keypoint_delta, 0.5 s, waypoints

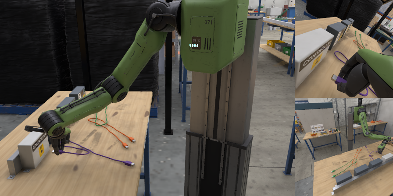R -370 581 981, -12 99 10, 5 -10 99, 10, tips 16 32 124, 23 58 126, 8 57 125, -10 43 55. Base. Camera 645, -1 35 94, 100 2 0

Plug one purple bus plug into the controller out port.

R500500501501499509500501489t502526489i498486494m498485492r500499501 B500500465
